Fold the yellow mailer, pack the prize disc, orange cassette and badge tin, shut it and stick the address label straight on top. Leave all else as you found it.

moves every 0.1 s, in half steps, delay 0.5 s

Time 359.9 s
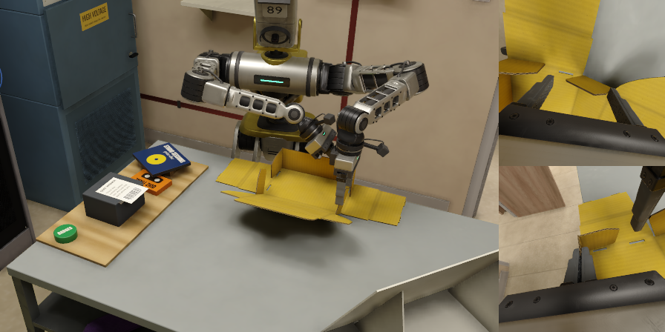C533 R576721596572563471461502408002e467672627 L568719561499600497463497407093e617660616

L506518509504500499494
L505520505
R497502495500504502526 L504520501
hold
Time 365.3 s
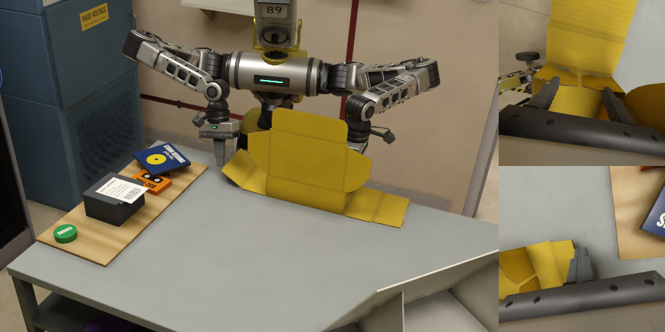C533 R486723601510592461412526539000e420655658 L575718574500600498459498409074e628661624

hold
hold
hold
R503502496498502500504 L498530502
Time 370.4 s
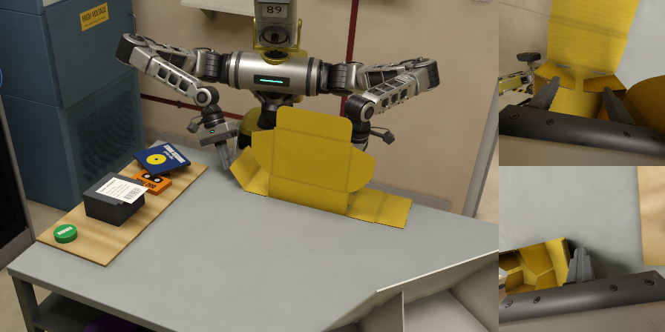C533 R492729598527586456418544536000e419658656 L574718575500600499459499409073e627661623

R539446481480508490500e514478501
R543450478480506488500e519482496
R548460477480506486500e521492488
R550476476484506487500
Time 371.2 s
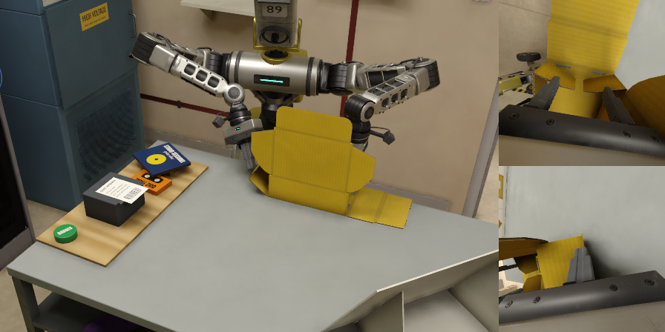C533 R510718591526574438423555533000e431653647 L574718575500600499459499409073e627661623

R512520492501500496531
R516526491
R523530488e517510485
R522530490
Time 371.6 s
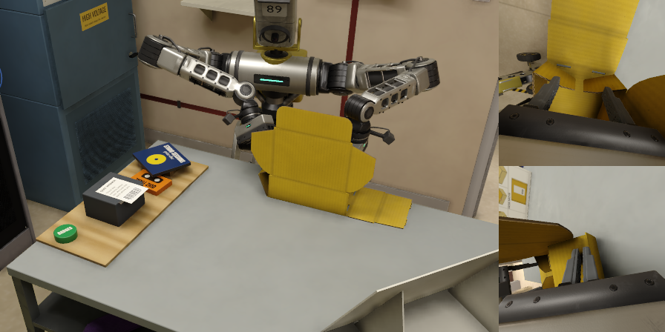C533 R517714588528568432427561531006e435654644 L574718575500600499459499409073e627661623

hold
R511536494
hold
R509536494507498497490
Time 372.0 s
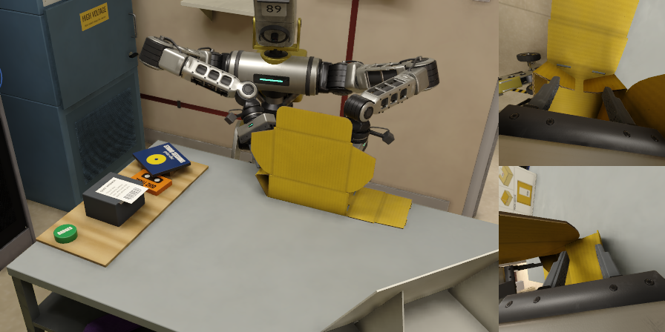C533 R518713587528566430428563530046e437654643 L574718575501600499459499409074e627661623

R509534494513498509500
R510528492518498522490
R510528492520498531500
R510526492520500533500
R509524494520500533500e566484485
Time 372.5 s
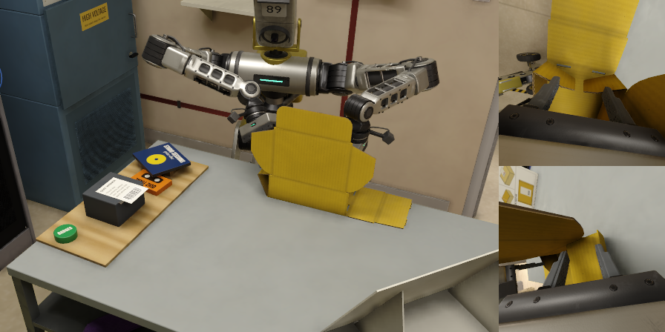C533 R520712586528566430428562530045e439653642 L574718575500600499459499409074e627661623

R511524494520498533500
R511524494518498532500
R509522494518500532500
R509520494520500533500
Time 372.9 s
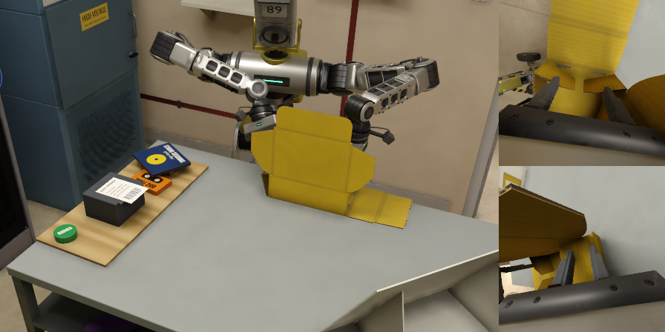C533 R521714586517575436419548535026e447649641 L574718575500600499459499409074e627662623

R509518494518498530500
R509516496517498528500
R507514495514498523522
R507514497509498514500
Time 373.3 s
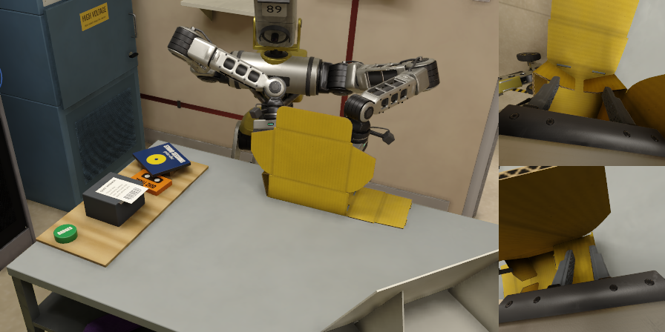C533 R522714585496584445411522539026e460646639 L574718575500600499459499409074e627661623

R507516497505498503526
R505512497
R499502496
R499502496502500500500
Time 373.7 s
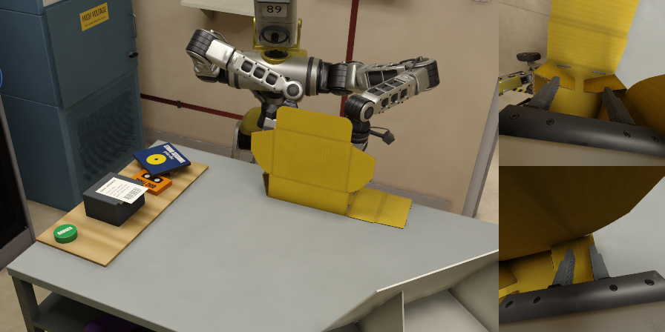C533 R523715585475586455409495541026e473647637 L574718575500600499459499409074e627661623

hold
hold
R503512495496500489497
R506522491491500476500
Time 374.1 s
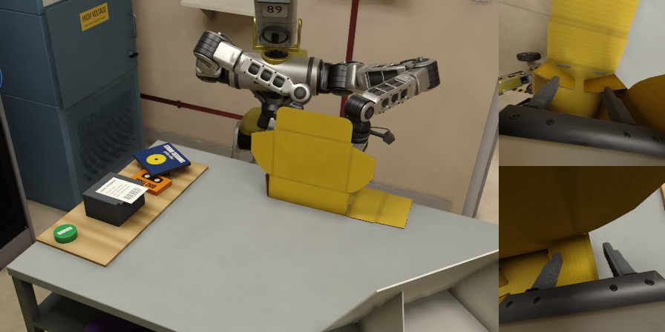C533 R524716585471586457409489540070e477648636 L574718575500600499459499409075e627661623

R508530491489500473493
R510532492491500476485
R510532492493500482500
R507534493496500489490
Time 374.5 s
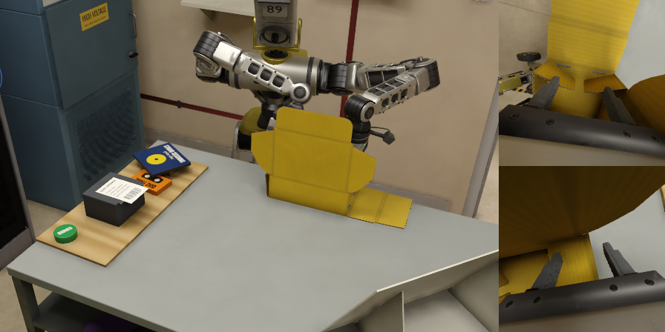C533 R524715585471586458409489540070e477648636 L574718575500600499459499409075e627661623

R503530495502500500500
R503530496508498512490
R500524498512498521500
R504524499514498521490
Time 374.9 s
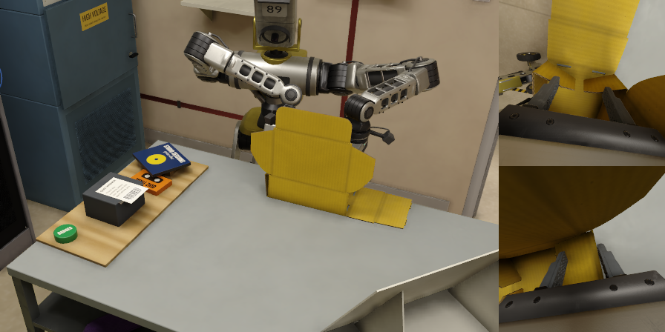C533 R525719584486586451409508540052e469648636 L574718575500600499459499409074e627661623

R500522500509498514490
R498520502505498505490
R493518503501500496490
R493518503500500492491e483494505
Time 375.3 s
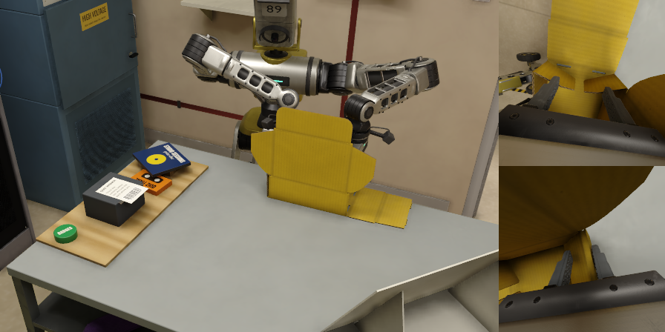C533 R524722584485586451409508541033e470650635 L574718574500600499459499409075e627661623

R491518504501500494500
R495522503
R496538501
R496556501
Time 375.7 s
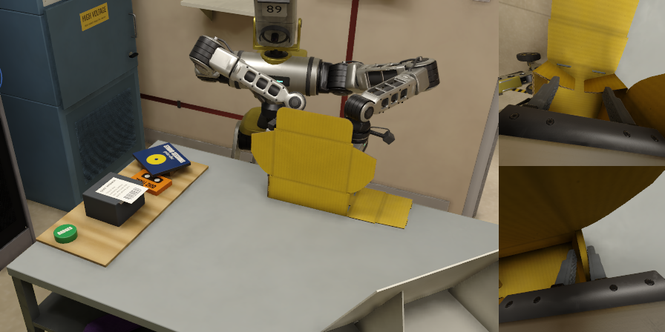C533 R523724585476586455408496540017e474651635 L574718574500600499459499409075e627661623

R496570501
R495580503
R500506492502500500500 L502508492502500500500
hold
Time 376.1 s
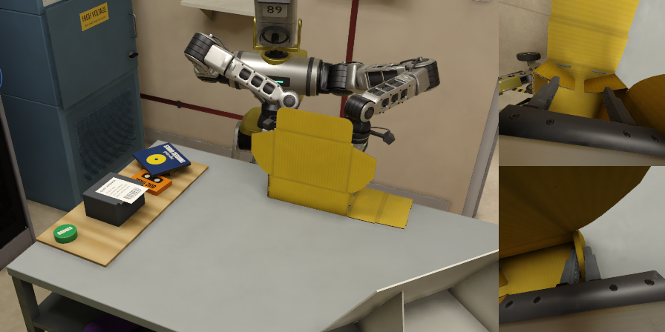C533 R522724585482586452408503540010e471649636 L574718574500600499459499409074e627661623

R500504492 L501508494
R502504500502502498496
R502504498502502498509
R502504498501500496490
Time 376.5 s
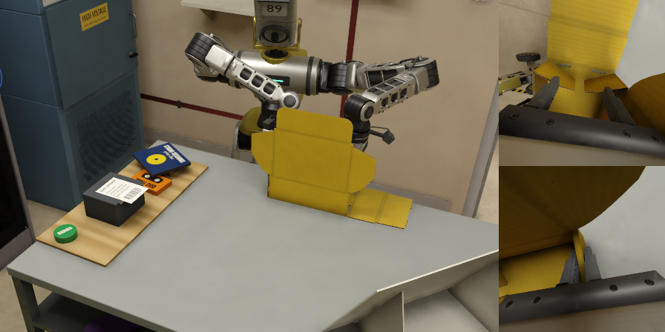C533 R522724585481584449408503539010e471649636 L574718575500600499459499409074e627661623

R502510500501500496500
R502524500
R502532500
R502538500
